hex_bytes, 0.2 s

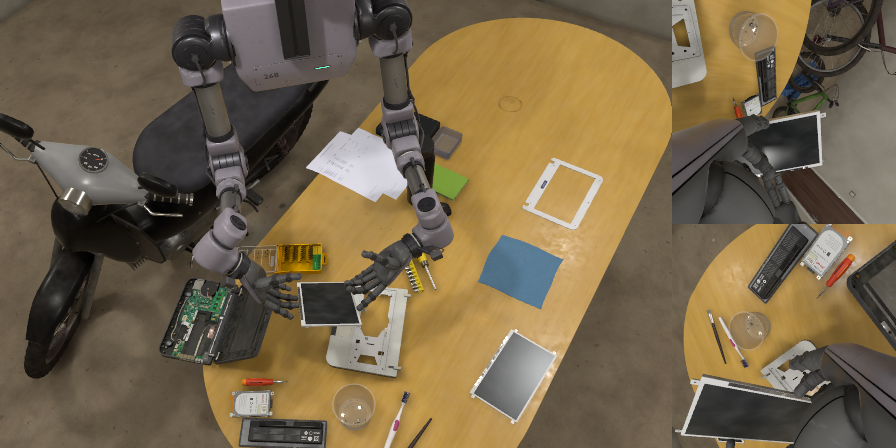R -180 1329 783, 99 16 -4, -17 97 -15, 96, tips 15 -12 123, 28 125 114, 5 106 127, -16 107 121, -40 102 103. L -25 1295 808, -85 -42 -32, 30 -89 35, 96, tips 15 12 123, 30 -143 97, 5 -99 125, -15 -98 122, -44 -122 86. Base. Camera 1695, -5 80 59, 100 6 0

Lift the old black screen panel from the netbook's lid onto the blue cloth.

8027FC8058008008000008008008008008008008008008008008008008008008008008008008008008000008008008008007CF7D08008008008008008008008008006EF8A494E
